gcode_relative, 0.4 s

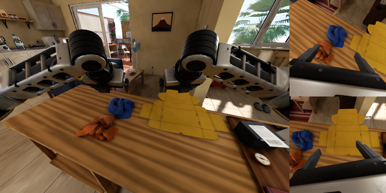R 478 -135 1091, 67 -11 -74, -5 -99 10, 110. L 481 128 1091, 67 10 -74, 3 -99 -10, 110. Base. Head -1 33. Camera 129 -1 1276, 84 -1 -54, -1 -100 0

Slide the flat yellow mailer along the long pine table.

M100 (base) 23.4 -2.7 -12.5
